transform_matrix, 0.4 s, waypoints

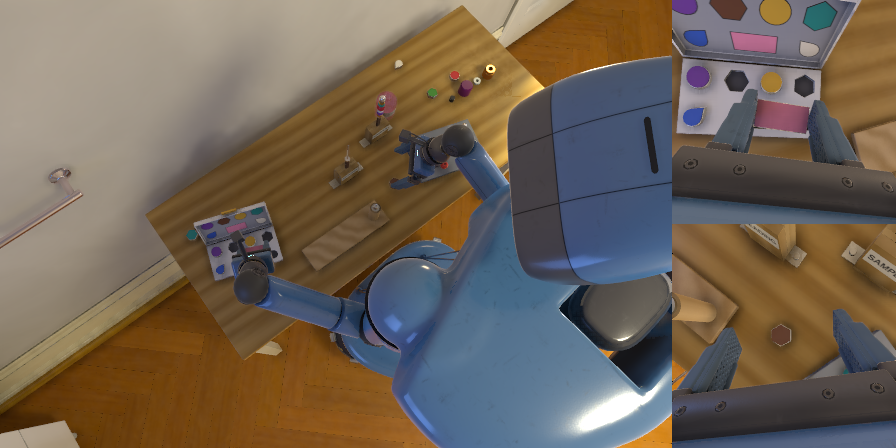R 352 -120 874, 38 33 -87, 65 -76 0, 94. L 443 316 868, 50 -29 -82, -50 -87 1, 53. Base. Camera 95 359 2089, 20 -19 -96, -67 -74 1
right matrix: 0.656 0.654 0.378 0.352 0.567 -0.757 0.326 -0.120 0.499 0.001 -0.867 0.874; gripper: 0.094
left matrix: 0.709 -0.501 0.496 0.443 -0.407 -0.865 -0.293 0.316 0.576 0.006 -0.818 0.868; gripper: 0.053
base: 0.000 0.000 0.000

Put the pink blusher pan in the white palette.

right matrix: 0.656 0.653 0.378 0.352 0.567 -0.757 0.325 -0.120 0.499 0.001 -0.867 0.874
left matrix: 0.744 -0.418 0.521 0.454 -0.340 -0.908 -0.242 0.350 0.575 0.003 -0.818 0.825; gripper: 0.043
base: 0.000 0.000 0.001
